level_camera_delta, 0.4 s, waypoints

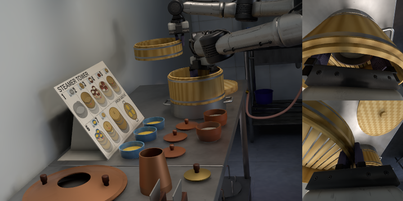R 102 304 2025, 0 100 0, 100 0 -1, 13. L 174 434 1774, 0 100 0, 69 0 -72, 94. Base. Camera 557, -3 27 96, 99 13 0

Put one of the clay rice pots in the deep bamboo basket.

R499499500500500501487 L499418489500502500500 B500500500
